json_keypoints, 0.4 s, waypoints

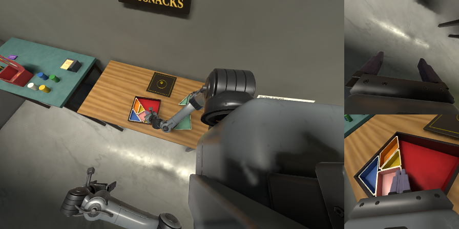R 422 -394 862, 60 -56 -58, -73 -67 -11, 1. L 514 114 1049, 7 -6 -100, -100 -6 -6, 94. Base. Head -83 69. Camera 167 -55 1763, 4 -36 -93, -99 -12 0
{"right": {"points": [350.4, -326.8, 931.1, 430.1, -386.4, 863.2, 414.3, -400.8, 860.8]}, "left": {"points": [505.9, 121.0, 1168.9, 457.3, 110.4, 1045.7, 570.9, 116.7, 1053.1]}, "base": [0.0, 0.0, 0.000], "head": [-1.454, 1.200]}

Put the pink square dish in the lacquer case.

{"right": {"points": [351.2, -326.6, 927.1, 435.1, -382.2, 859.4, 408.9, -405.8, 855.5]}, "left": {"points": [505.9, 121.0, 1168.8, 457.3, 110.3, 1045.7, 570.9, 116.6, 1053.0]}, "base": [0.2, -0.2, 0.000], "head": [-1.445, 1.201]}
